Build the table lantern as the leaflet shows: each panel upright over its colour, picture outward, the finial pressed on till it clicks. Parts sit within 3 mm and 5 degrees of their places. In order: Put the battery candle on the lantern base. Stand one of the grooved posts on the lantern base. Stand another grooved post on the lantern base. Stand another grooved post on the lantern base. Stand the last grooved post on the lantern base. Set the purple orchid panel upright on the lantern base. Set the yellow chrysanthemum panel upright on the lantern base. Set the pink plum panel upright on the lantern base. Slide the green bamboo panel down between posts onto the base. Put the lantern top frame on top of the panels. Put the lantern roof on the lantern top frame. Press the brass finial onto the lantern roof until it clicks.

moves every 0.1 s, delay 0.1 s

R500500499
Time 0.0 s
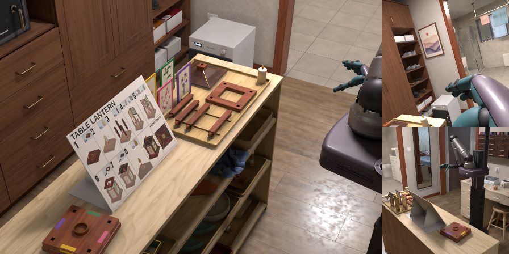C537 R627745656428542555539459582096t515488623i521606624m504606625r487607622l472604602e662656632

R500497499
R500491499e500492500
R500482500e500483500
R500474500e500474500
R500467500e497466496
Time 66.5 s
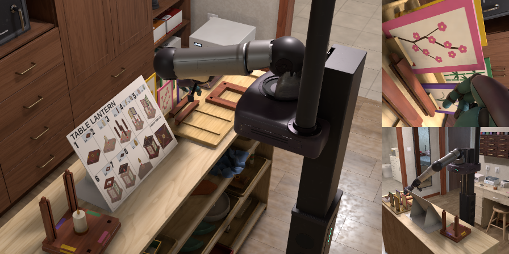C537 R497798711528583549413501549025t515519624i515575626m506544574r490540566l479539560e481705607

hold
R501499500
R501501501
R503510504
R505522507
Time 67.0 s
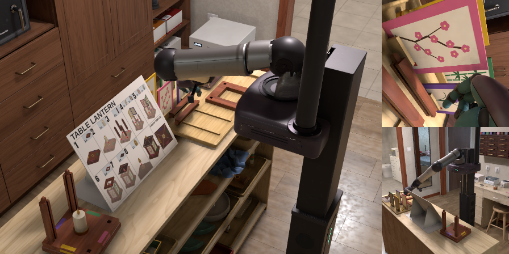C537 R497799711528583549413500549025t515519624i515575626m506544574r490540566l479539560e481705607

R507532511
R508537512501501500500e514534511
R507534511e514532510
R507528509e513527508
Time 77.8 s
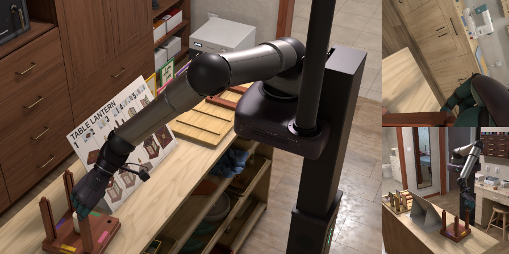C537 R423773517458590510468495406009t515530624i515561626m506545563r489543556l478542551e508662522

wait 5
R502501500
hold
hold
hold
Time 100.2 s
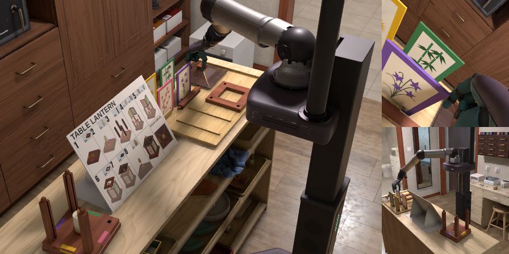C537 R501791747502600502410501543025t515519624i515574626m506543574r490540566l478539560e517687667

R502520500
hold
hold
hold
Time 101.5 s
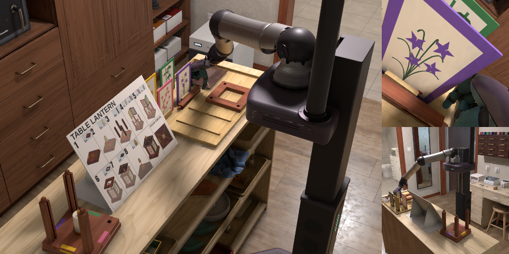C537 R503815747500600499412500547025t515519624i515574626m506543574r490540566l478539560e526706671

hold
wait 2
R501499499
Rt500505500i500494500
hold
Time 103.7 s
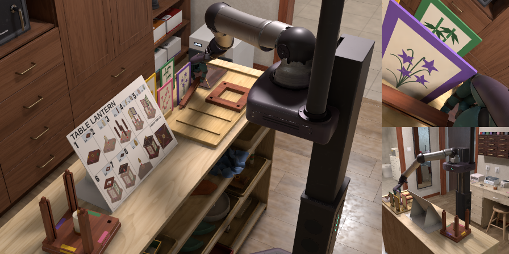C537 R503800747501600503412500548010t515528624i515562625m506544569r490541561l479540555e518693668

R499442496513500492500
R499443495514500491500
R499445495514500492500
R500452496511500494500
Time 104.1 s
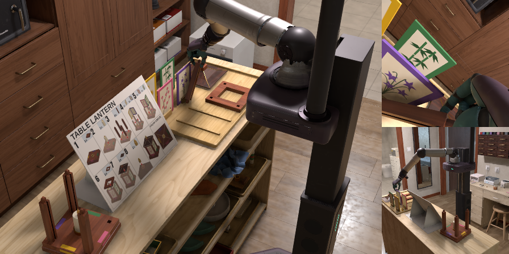C537 R502784747509598516412500548010t515528624i515561625m506544569r490541561l479540555e511680662

R500460498e488475480
R501474499503500498500
hold
hold
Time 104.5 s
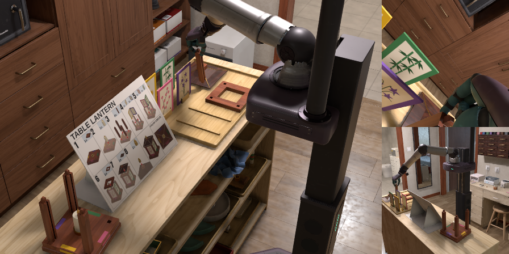C537 R502772747513596524412500548010t515528624i515561625m506544569r490541561l479540555e506670654

hold
hold
hold
hold
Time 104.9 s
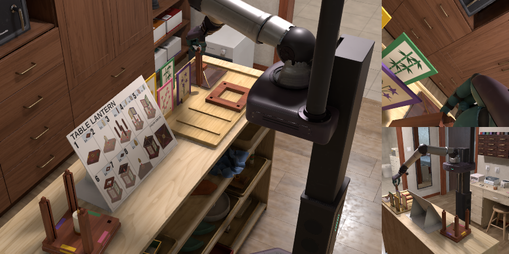C537 R502771747513596524412500548010t515528624i515561625m506544569r490541561l479540555e506670654

R500498499
hold
hold
hold
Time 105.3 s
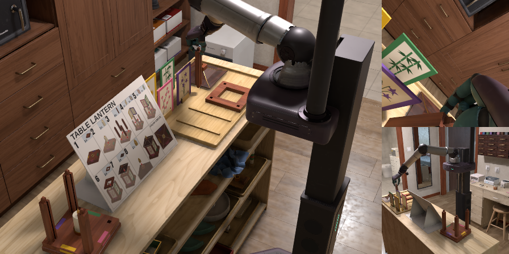C537 R502771747513596524412500547010t515528624i515561625m506544569r490541561l479540555e506670654

R496494487500499500500t501507499i501495499
R492488475500498500500t502511497i502490497m500500498r500501499l500500499
R486481459500494500500t502515496i502486496m500500497r500501498l500501498
R484477449501489500500m500500497r500500497
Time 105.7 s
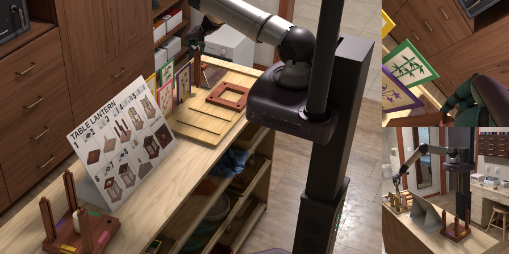C537 R500768741513596525411500546008t516529624i516561625m507544567r490542560l478540554e504666649

R482475443501483500500m500500497r500501497l500501498e487470463
R482475443501479500500i502486495l500501498e490472465
R484476447501476500500m500501498r499501498l500501498e493475469
R486478452501475500500
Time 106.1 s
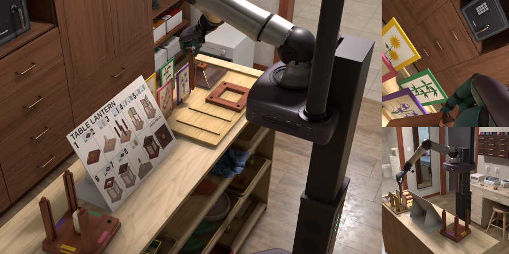C537 R494761723507596528403499526008t516529624i515561625m507544564r490543557l478542552e500656638

R488480456501474500500
R488481458501474500500
R488482458501474500500
R488482458501474500500
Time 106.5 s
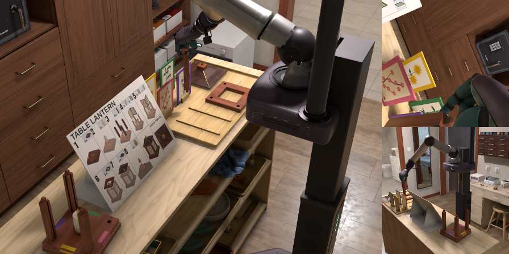C537 R490755711499595531400499501009t516529624i515561625m507545564r490543556l478542551e500651633

R488482458501474500500
R488483458501474500500e500486480
R488483458501474500500
R488485458501474500500
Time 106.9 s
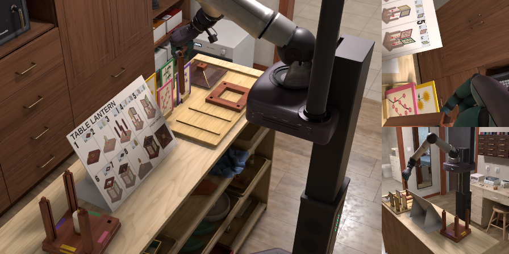C537 R485749695489594531405500469009t516529624i515561625m507545564r490543556l478542551e501644624

R487486457501474500500
R487487457501474500500
R487487456501474500500
R487488457501474500500
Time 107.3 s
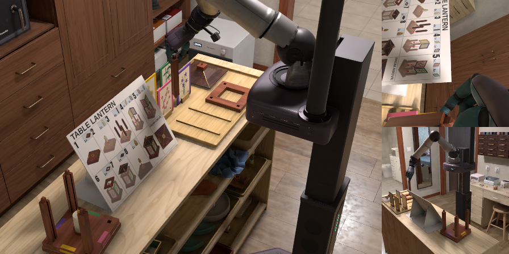C537 R480744681481594528418500443009t516529624i515561625m507545564r490543556l478542551e502640618

R486489456501474500500e501493478
R486491456501474500500
R486492455501474500500
R486493455500474500500
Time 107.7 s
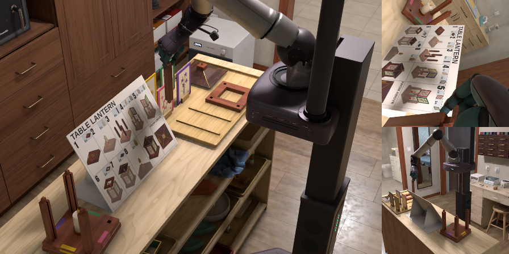C537 R475741666473593523438502421009t516529624i515561625m507545564r490543556l478542551e502637610

R486494455500474500500
R486495455500474500500
R486497455500474500500
R485498454500474499500e498501477
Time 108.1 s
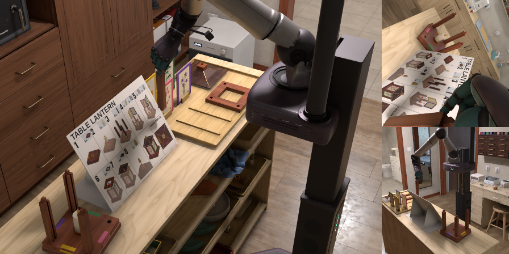C537 R470740653468593516460502408009t516529624i515561625m507545564r490543556l478542551e503635605

R485500454501474499500
R485501454501474499500
R485502454500474500500
R485502453500474500500
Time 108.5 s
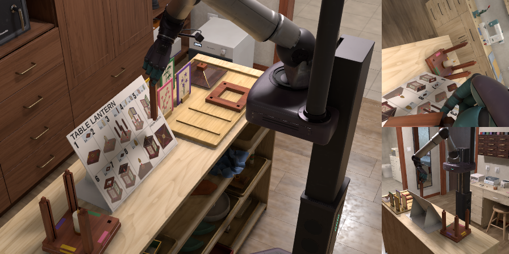C537 R464740636466594506492503400009t516529624i515561625m507545564r490543556l478542551e503635596

R484503453500474500500
R484504453500475499500
R484505453500475499500
R484506453500474499500e495513478
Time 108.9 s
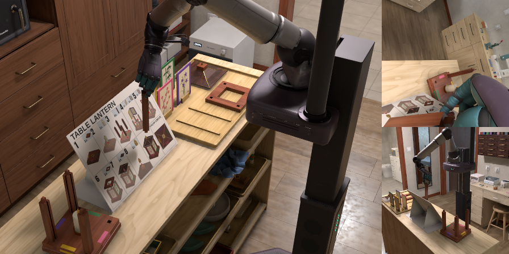C537 R459742622466594497518504402009t516529624i515561625m507545564r490543556l478542551e503636591

R484507452499474499500
R483508452499474499500
R483509452500475498500
R483510451500474499500
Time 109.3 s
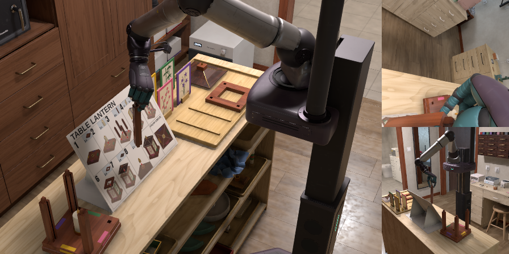C537 R454744605469594487545503411009t516529624i515561625m507545564r490543556l478542551e501641584

R483511451500474499500t500514496m500500499r500501499
R483511451499474498500
R482512451500475498500
R482513450500475498500
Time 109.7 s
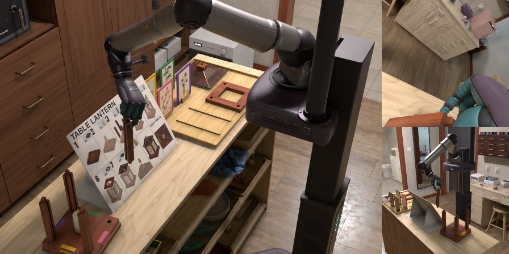C537 R448748589476595479569501428009t515529624i515561625m507545563r490543556l478542551e499647578

R481515446500475498500
R480517442499475498500
R478518439499478498500
R478520437500482498500
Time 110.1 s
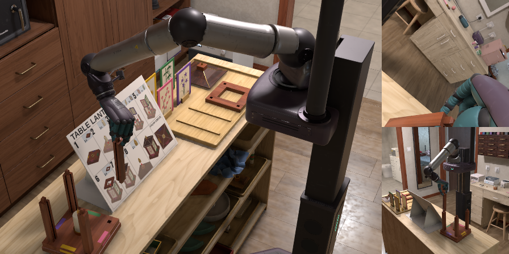C537 R441754568487595473588499453009t515529624i515561625m507545563r490543556l478542551e495661572

R480521440500488499500
R483522447500492499500
R489523462499496500500
R494523477
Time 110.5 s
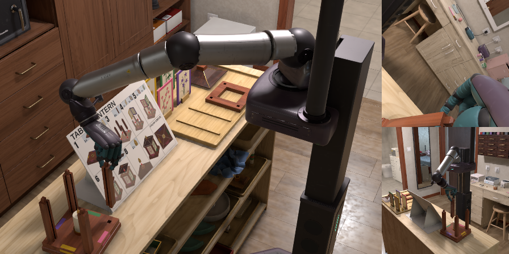C537 R435761552492596472593497463009t515529624i515561625m507545563r490543556l478542551e493672570

R498517490
hold
hold
hold
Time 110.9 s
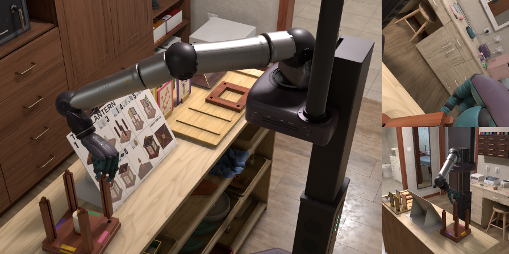C537 R434766548492596472593497464009t515529624i515561625m507545563r490543556l478542551e491681570

hold
hold
hold
R502498502
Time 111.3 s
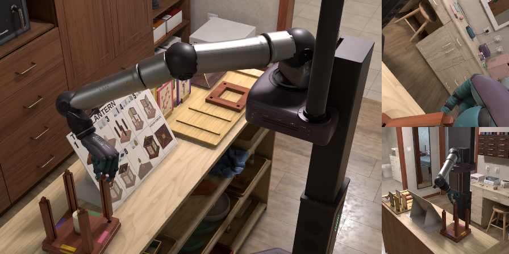C537 R434766548492596471593497464009t515529624i515561625m507545563r490543556l478542551e491681570

hold
hold
R503499501
hold
hold
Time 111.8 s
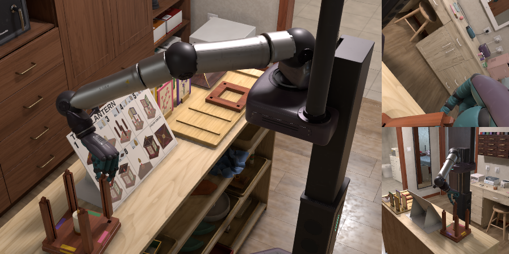C537 R434766548492595471593497464009t515529624i515561625m507545563r490543556l478542551e491680570

hold
R502500500
R501502500500499500500
R501505499
R501506499500498500500
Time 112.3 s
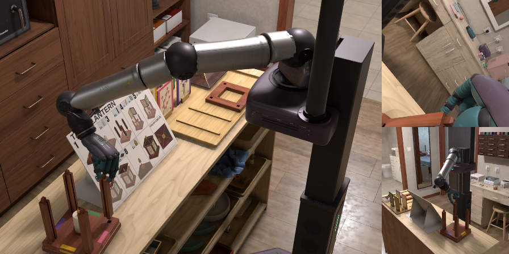C537 R434766548492596471593497464009t515529624i515561625m507545563r490543556l478542551e491681570

R502506499
R502506500
R502506500
R502505500
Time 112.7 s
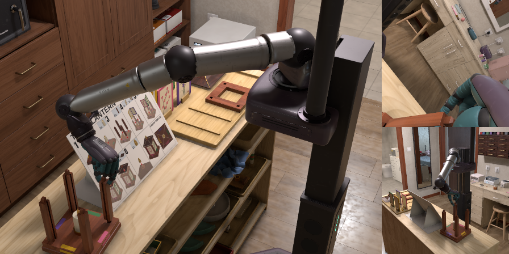C537 R434769548493596471594497466009t515529624i515561625m507545563r490543556l478542551e491684571

R502505501499500500500
R502505503
R501505504498500500500
R501505504
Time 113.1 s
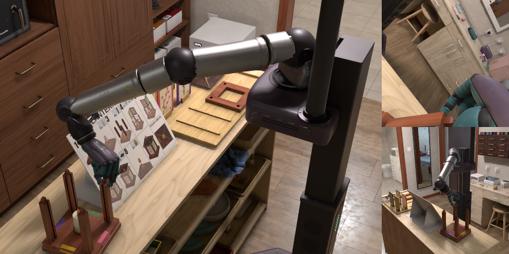C537 R434771548493595471594497466009t515529624i515561625m507545563r490543556l478542551e491686572

R501505502
R502505501499500500500
R502504501
hold
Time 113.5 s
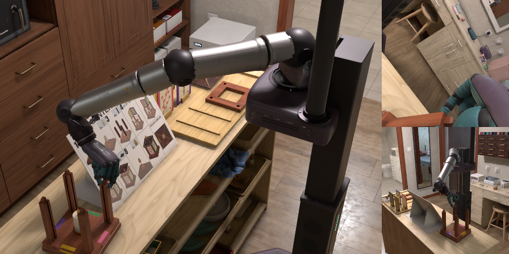C537 R434773548493595469594496466009t515529624i515561625m507545563r490543556l478542551e490688573

hold
R502499500t502514496
hold
hold
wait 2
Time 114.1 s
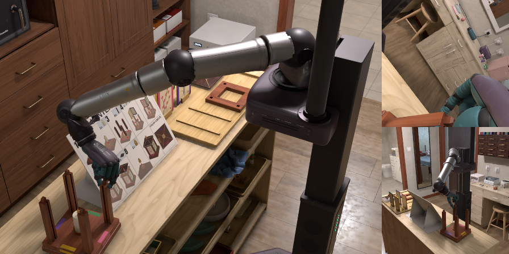C537 R434773548493595469594496466009t515529624i515561625m507545563r490543556l478542551e490688573

hold
Rt502511497i502489497
Rt501504499i501496499
Rt500499500i500501500
Rt500497500i500503500
Rt500495500i500505500
Rt500490500i500512500m500500502r500499502l500500502
Rt500494500i500509500m500499507r500498506l501498505
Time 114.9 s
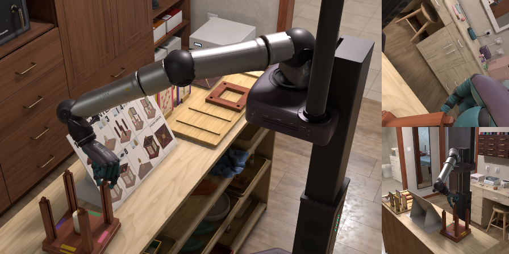C537 R434773548493595469594496466018t515523624i516568626m507545563r490543556l478542552e490688573

Rm500498508r500498504l500498503
Rm500499507r500497504l501498505
Rm500500505r500498504
Rl501499504
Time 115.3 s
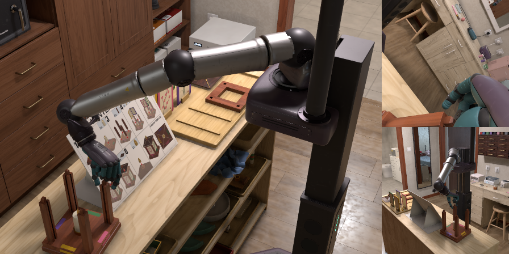C537 R434773548493595469594496466023t515520624i516573626m507543572r490540562l478539557e490688573

hold
Rr500501502
R502498501
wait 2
R502498500
R502491502
